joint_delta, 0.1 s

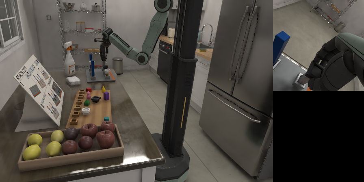R joints 31 12 113 -32 -99 43, 469 -347 1044, -1 -4 -100, 6 -100 3, 39, tips 20 25 149, 31 83 150, 8 83 150, -14 52 67. Torso joints 780. Base. Camera 609 1398 1462, -23 -89 -39, -97 23 4

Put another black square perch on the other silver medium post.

R500499499500502501501t500499500i500501500m500501500r500499501 B500500500
